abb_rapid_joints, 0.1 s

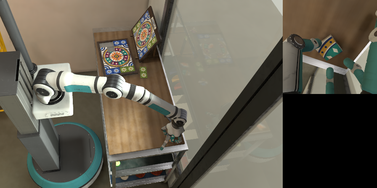R joints 19 72 49 0 59 10, 739 -233 53, 0 0 -100, 87 -49 0, 63, tips 0 -40 146, 113 -37 129, 23 32 147, -23 32 147, -113 -37 129. Torso joints 745. Base. Camera 302 -840 1539, 17 53 -83, 98 -18 9
MoveAbsJ [18.9,72.4,48.7,-0.1,58.5,10.5], vmax, fine, tool0;
g_MoveTo 63.3;
Set_thumb [0.0,-39.7,146.4];
Set_index [113.1,-36.8,128.9];
Set_middle [23.5,32.0,146.6];
Set_ring [-23.2,32.1,146.7];
Set_little [-113.2,-36.9,128.8];
Set_torso [744.8];
Set_base [0.0,0.0,0.0];

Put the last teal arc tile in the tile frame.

MoveAbsJ [18.9,74.7,47.6,-0.1,57.5,10.5], vmax, fine, tool0;
g_MoveTo 59.0;
Set_thumb [0.0,-36.7,146.4];
Set_index [113.0,-36.4,129.5];
Set_middle [21.4,29.5,146.5];
Set_ring [-21.2,29.1,146.7];
Set_little [-112.9,-36.9,129.4];
Set_base [0.0,0.1,0.0];
